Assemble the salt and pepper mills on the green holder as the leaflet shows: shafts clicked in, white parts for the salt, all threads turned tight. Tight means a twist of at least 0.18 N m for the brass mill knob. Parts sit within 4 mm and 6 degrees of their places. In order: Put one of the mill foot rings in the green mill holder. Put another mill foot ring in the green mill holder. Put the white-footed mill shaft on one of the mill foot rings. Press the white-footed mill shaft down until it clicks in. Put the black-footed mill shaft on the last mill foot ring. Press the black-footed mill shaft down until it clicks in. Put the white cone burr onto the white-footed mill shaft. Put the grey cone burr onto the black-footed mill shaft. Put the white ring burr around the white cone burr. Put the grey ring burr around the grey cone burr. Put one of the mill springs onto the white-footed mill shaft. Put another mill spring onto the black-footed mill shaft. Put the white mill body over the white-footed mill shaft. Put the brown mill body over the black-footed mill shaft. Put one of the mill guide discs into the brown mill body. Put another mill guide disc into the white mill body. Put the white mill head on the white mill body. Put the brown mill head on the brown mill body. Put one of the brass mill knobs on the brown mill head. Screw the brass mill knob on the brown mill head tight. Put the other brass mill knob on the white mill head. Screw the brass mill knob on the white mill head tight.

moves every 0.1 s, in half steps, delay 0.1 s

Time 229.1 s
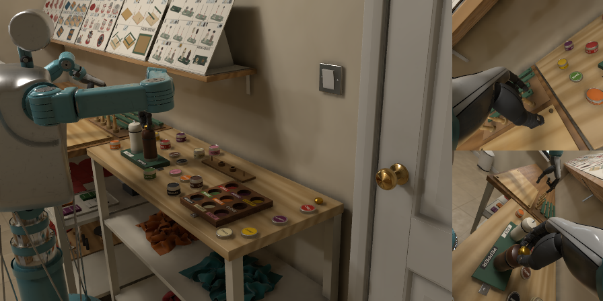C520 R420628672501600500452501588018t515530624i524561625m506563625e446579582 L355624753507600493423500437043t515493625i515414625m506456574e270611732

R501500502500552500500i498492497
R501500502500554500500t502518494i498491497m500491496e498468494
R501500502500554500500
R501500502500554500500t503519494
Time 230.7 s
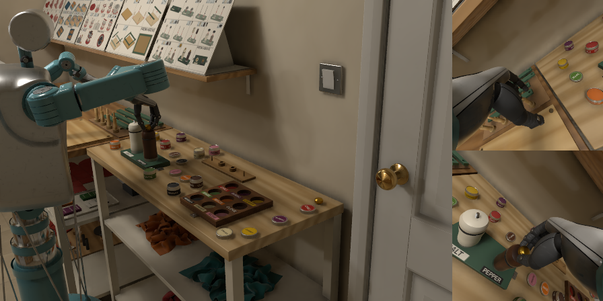C520 R420628672500600500585501553017t515530624i524561625m507563625e440568599 L355624753507600493423500437043t515493625i515414625m506456574e270611732

R502500499499554498500
R502500499499554498500
R499498498500554500500e475488539
R500498497500552500500e469466536
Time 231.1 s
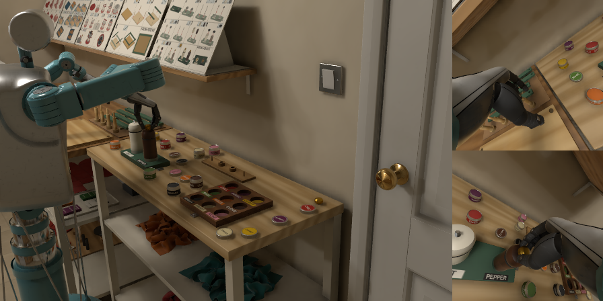C520 R420628672500600500599500516017t515530624i524561625m507563625e436569608 L355624753507600493423500437043t515493625i515414625m506456574e270611732

R500498497500552500500e467464535
R500498497500554500500e470476533
R500500497500554500500
R499498498500554500500
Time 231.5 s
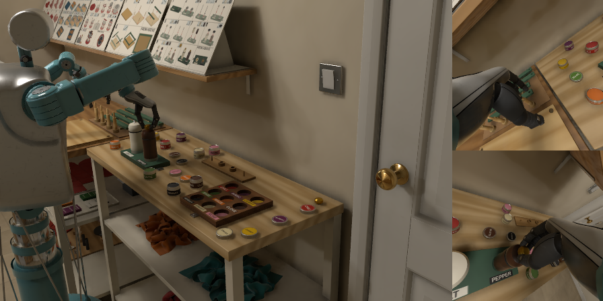C520 R420628672499600500597501477017t516530624i524561626m507563625e429563616 L355624753506600493423500437043t515493625i515414625m506456574e270611732

R499498498498552501500e488532524
R500498497498548501500
R500498497500532500500
hold
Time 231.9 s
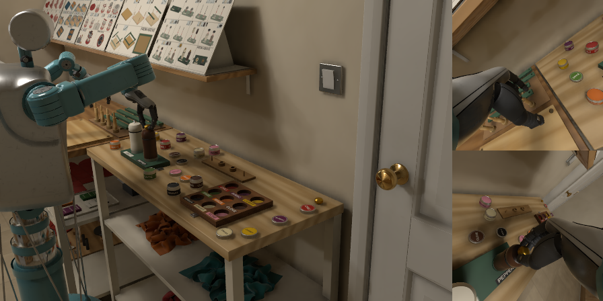C520 R420628672499600500582501443017t515530624i524561625m507563625e426568621 L356624753507600493423500437043t515493625i515414625m506456574e270611732

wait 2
R499498498t501512497i499494498m499494498
Rt500499500i500499500m500499500
Ri500501500m500501500
R499498498t500499500i500502500m500502500
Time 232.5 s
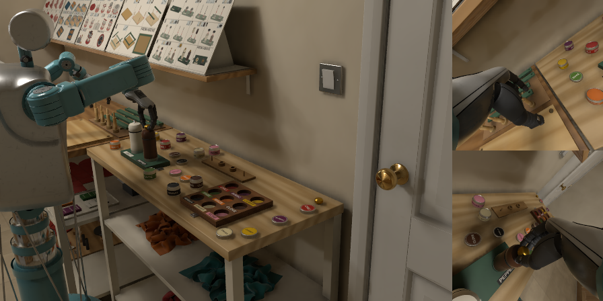C520 R420628672500600500579500438019t515528625i525561626m507563626e425568622 L356624753507600493423500437043t515493625i515414625m506456574e270611732

R498498501t500499500i500502500m500502500
R498498501500494500500t500498500i500503500m500503500
R498498501500462500500t500493499i500509499m500507499
R500498500501426502500t500495500i499508500e519460466
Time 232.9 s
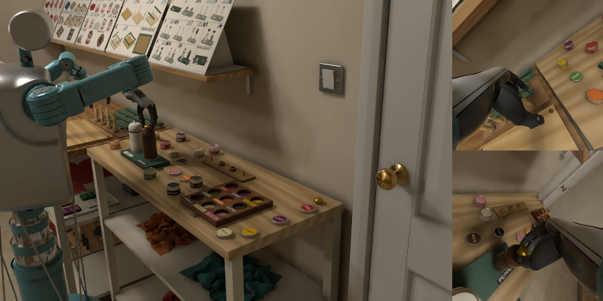C520 R420627672500600500581500442024t516526625i525565626m507566626e425568622 L355624753507600493423500437043t515493625i515414625m506456574e270611732

R500500500501408502500t500497500i499505500m500504500
R500500500500406500500e531464444
R500500500498406501500e537490439
R500500500498406501500
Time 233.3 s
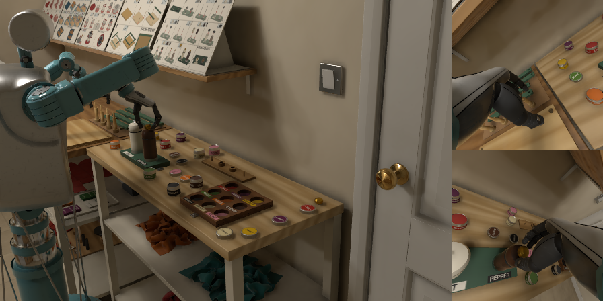C520 R420627672500600500600500504035t515522625i524571626m507572625e430561613 L355624753507600493423500437043t515493625i515414625m506456574e270611732

R499500498500406500500
R499502498500406500500
R500500500501408502500e531506421
R500500500501408502500
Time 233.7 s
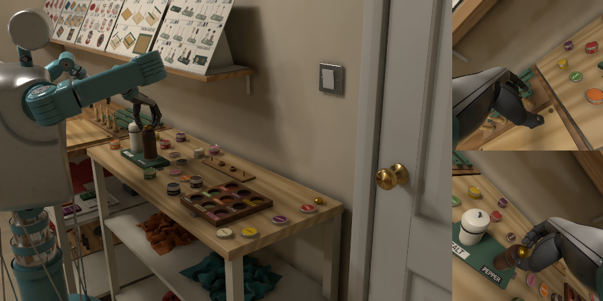C520 R420627672500600499575501566035t515522625i524571626m507572625e439562598 L355624753507599492423500437043t515493625i515414625m506456574e270611732

R502500499500406500500
R502500499498406501500
R500500500498412501500e510512460
R501498502501418502500
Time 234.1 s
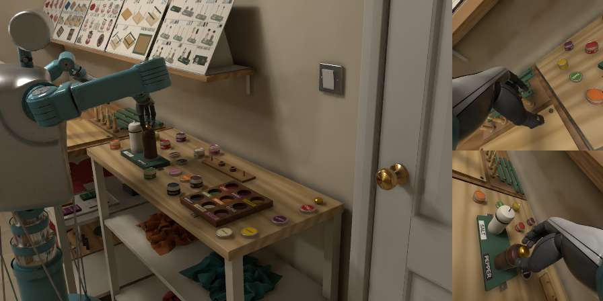C520 R420627672500600498517502599035t515522625i524571626m507572625e444565584 L355623753507600493423500437043t515493625i515414625m506456574e270611732

R501500502501420502500
R501500502500420500500
R500500500502430499500
R497500500503458500500
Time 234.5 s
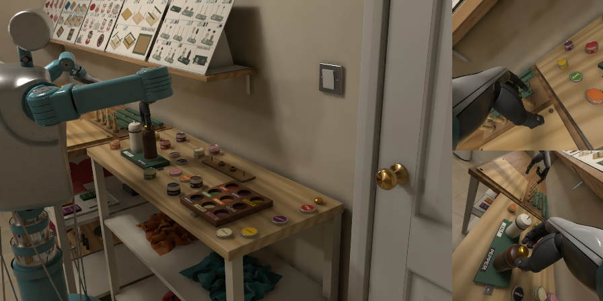C520 R420627672501600499461501592035t515522625i524571626m507572625e445570581 L356624753507600493423500437043t515493625i515414625m506456574e270611732

hold
hold
hold
R503502500t500506500i500495500m500496500
R503504500499500498500t500507500i500494500m500495500
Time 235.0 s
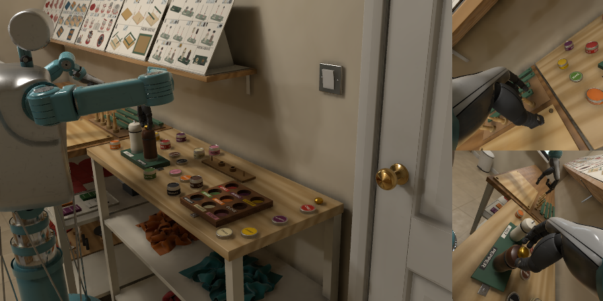C520 R420627672500600500451500587034t515522625i524571626m507572625e445574582 L355624753507600493423500437043t515493625i515414625m506456574e270611732

Rt500507500i500494500m500495500
Rt500506500i500494500m500495500
Rt500500499i500494500m500495500
Ri500494500m500495500
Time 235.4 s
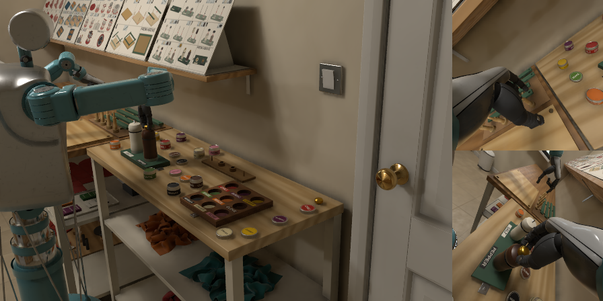C520 R420627672501600500451501587021t516528625i524564626m507565625e445574582 L355624753507600493423500437043t515493625i515414625m506456574e270611732

Rt500504499i500498499m500499499
Rt501514497i499495498m499497498
Rt502523494i498492497m499493497
R500500500500504500500t502526491i498488496m499490496
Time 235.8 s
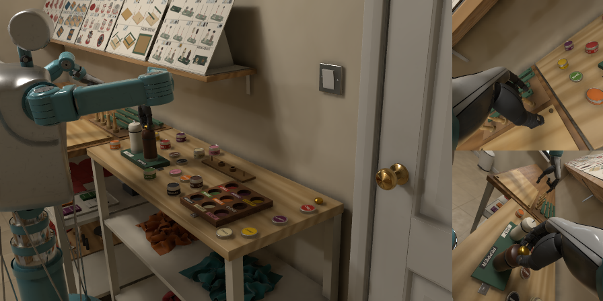C520 R420628672501600500451501587019t516529624i524562626m506563625e445574583 L355624753507600493423500437043t515493625i515414625m506456574e270611732

R500500500500522500500
R500500500500540500500m500490496
R501500502500552500500i498488496
R501500502500554500500
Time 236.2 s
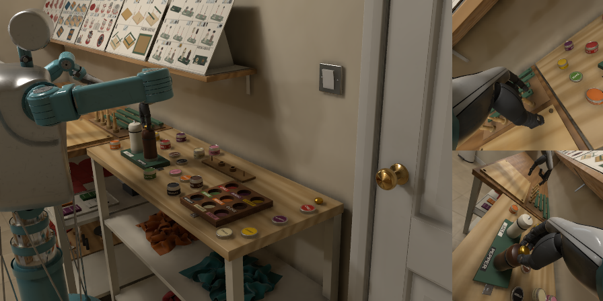C520 R420628672501600499469501595017t515531624i524562626m506563625e445571581 L355624753507600493423500437043t515493625i515414625m506456574e270611732

R501500502500554500500
R501500502500554500500
R501500502500554500500
R501500502500556500500
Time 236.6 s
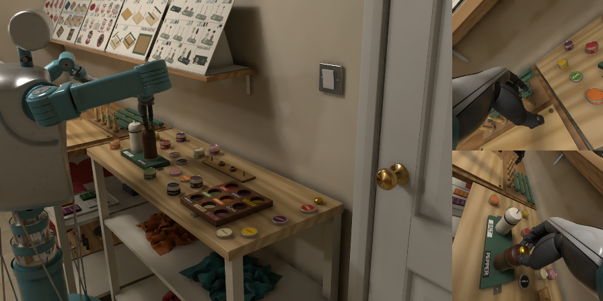C520 R420628672501600499507501600017t515531624i525562625m506563625e444566581 L355624753507600493423500437043t515493625i515414625m506456574e270611732

R501500502501556502500e492486526
R501500502500554500500
R503500500500554500500t505521493i497490496
R503500500500554500500t505524492i497489496m499489495
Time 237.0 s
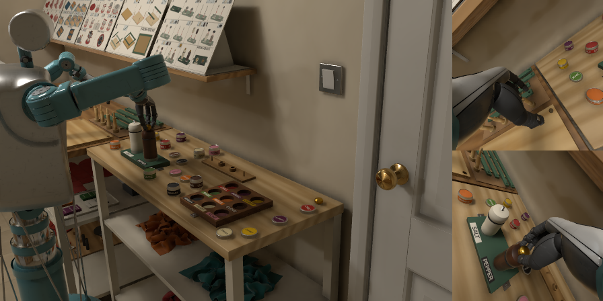C520 R420628672500600499545501589017t513531624i525561625m506564625e443563586 L355624753507600493423500437043t515493625i515414625m506456574e270611732

R503500500500554500500t505522493m499490496
R503500500500552500500t505524492m499489495
R502500499500542500500e487490532
R502500499500528500500
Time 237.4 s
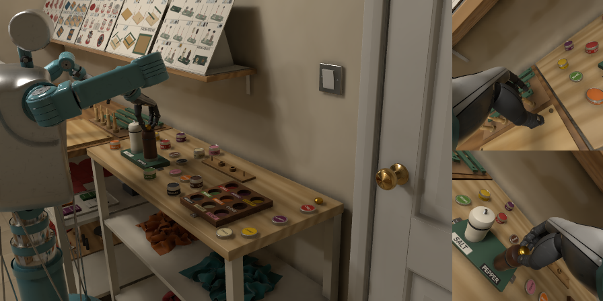C520 R420628672500600500574500567017t514530624i524561625m506563625e440562594 L355624753507600493423500437043t515493625i515414625m506456574e270611732

R502500499500520500500t506524492
R500500500500498500500 L500500500
hold
hold
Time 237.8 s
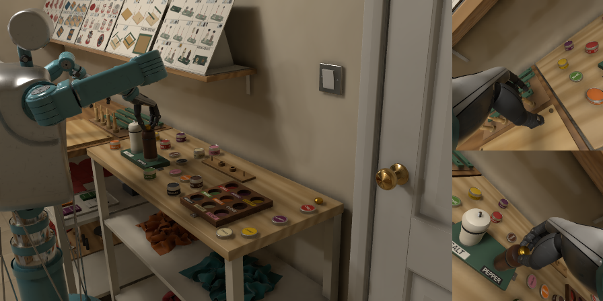C520 R420628672500600500579500562016t514531624i524561625m505563625e439562597 L355624753507600493423500437043t515493625i515414625m506456574e270610732

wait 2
R502500499
R502502499500502500500
R502502499500516500500
R502502499500530500500
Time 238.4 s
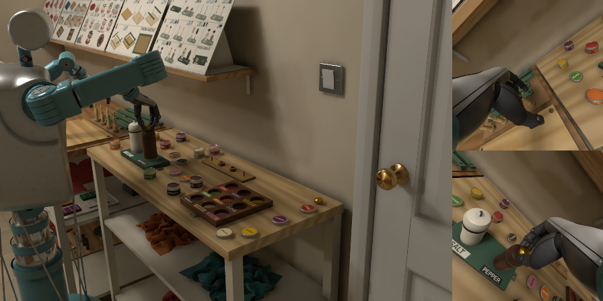C520 R420628672500600500579500561016t514531624i524561625m505563625e439562597 L355623753507600493423500437043t515493625i515414625m506456574e270610732

R502502499500536500500t507524492i498487496
R502502499500536500500
R502502499500538500500e484498532
R502502499500538500500
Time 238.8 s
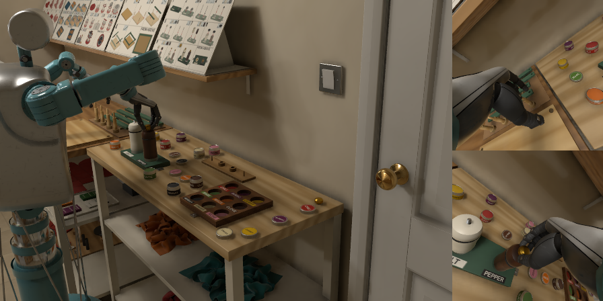C520 R420628672500600500592500540016t514531624i525561626m505563625e437562602 L355623753507600493423500437043t515493625i515414625m506456574e270610732

R502502499499534498500
R502502499499532498500 L502500499
R502502499500528500500
R502502499500522500500
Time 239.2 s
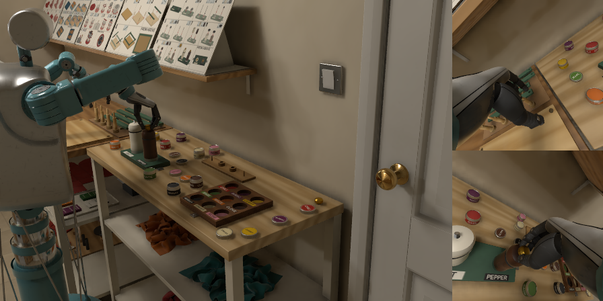C520 R420628672500600500599500516016t513531624i525561626m505563625e434562608 L355624753507600493423500437043t515493625i515414625m506456574e270610732

R502502499498512501500
Rt509524491i496488495m500490496
R502502496500502500500
hold
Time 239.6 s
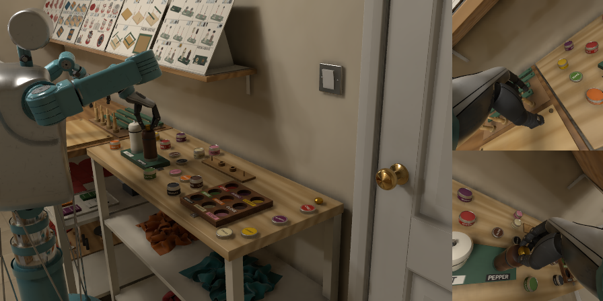C520 R420628672500600500600500509016t513531624i525561625m506563625e433563610 L355623753507600493423500437043t515493625i515414625m506456574e270610732

hold
R503502498500514500500
R503502498500526500500
R500502497498530501500e486498521
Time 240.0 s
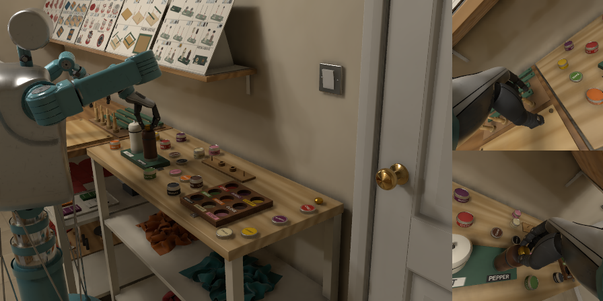C520 R420628672500600501600500503016t514531624i524561625m506563625e433563611 L355623753507600493423500437043t515493625i515414625m506456574e270610732

R500500497498528501500
R502500496500524500500
R502502496499520498500
hold
